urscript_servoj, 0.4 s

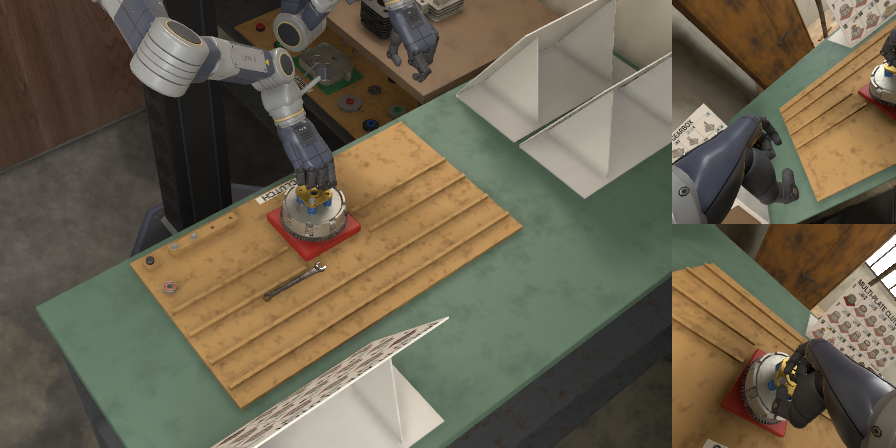R joints 6 92 -129 106 38 -68 124, 425 -15 108, 3 -1 -100, 100 1 3, 8, tips 17 31 106, 18 64 108, 6 43 74, -10 41 65, -21 39 59. L joints -5 3 26 136 12 -103 -15, 362 259 202, 0 0 -100, -100 0 0, 24, tips 16 -20 106, 16 -74 108, 6 -44 74, -10 -40 66, -22 -39 59. Torso joints 633. Base. Camera 1306 -699 1303, -49 42 -76, 61 79 3
servoj([0.1116, 1.5972, -2.2555, 1.8517, 0.6626, -1.1942, 2.1598]) # right
rq_move(234) # right
set_thumb([0.017, 0.031, 0.106]) # right
set_index([0.018, 0.064, 0.108]) # right
set_middle([0.006, 0.043, 0.074]) # right
set_ring([-0.010, 0.041, 0.065]) # right
set_little([-0.021, 0.039, 0.059]) # right
servoj([-0.0813, 0.0465, 0.4562, 2.3709, 0.2117, -1.7924, -0.2621]) # left
rq_move(191) # left
set_thumb([0.016, -0.020, 0.106]) # left
set_index([0.016, -0.074, 0.108]) # left
set_middle([0.006, -0.044, 0.074]) # left
set_ring([-0.010, -0.040, 0.066]) # left
set_little([-0.022, -0.039, 0.059]) # left
set_torso([0.633])
set_base([0.000, 0.000, 0.0000])

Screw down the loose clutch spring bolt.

servoj([0.3635, 1.6489, -2.3110, 1.8644, 0.4105, -0.5867, 1.6306]) # right
rq_move(233) # right
set_index([0.018, 0.063, 0.108]) # right
set_ring([-0.010, 0.040, 0.065]) # right
set_little([-0.021, 0.039, 0.060]) # right
servoj([-0.0812, 0.0488, 0.4567, 2.3710, 0.2109, -1.7950, -0.2629]) # left
rq_move(190) # left
set_ring([-0.010, -0.041, 0.066]) # left
set_little([-0.021, -0.039, 0.060]) # left
set_base([0.000, 0.000, 0.0003])
